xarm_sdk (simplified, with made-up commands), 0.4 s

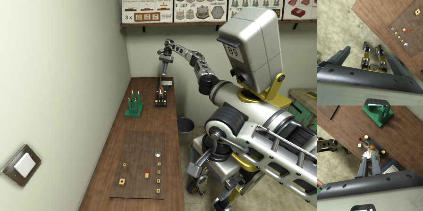R 28 -737 288, 32 13 -94, 37 -93 0, 12. L 379 140 378, 0 0 -100, 0 -100 0, 110. Base. Camera 596 275 809, -36 -71 -61, -88 47 -3
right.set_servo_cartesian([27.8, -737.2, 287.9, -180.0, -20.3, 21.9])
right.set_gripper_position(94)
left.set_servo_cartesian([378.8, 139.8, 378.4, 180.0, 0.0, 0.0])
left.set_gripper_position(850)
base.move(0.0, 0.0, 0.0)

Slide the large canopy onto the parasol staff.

right.set_servo_cartesian([60.2, -725.2, 282.9, -179.8, -19.8, 21.9])
right.set_gripper_position(63)
